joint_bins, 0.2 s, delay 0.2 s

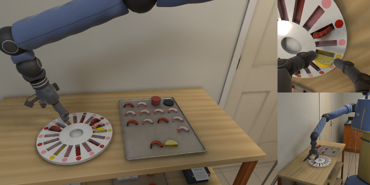R joints 81 0 -112 42 -82 3 147, 925 -63 62, -9 -25 -96, 97 -24 -3, 87, tips 0 -29 177, 15 126 155, -15 35 178. Torso joints 935. Base. Camera 343 381 567, 37 -79 -49, -89 -45 3

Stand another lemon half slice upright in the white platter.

129 128 122 128 131 134 130 120 128 128 128 128 128 128 128 128 128 127 128 128 128
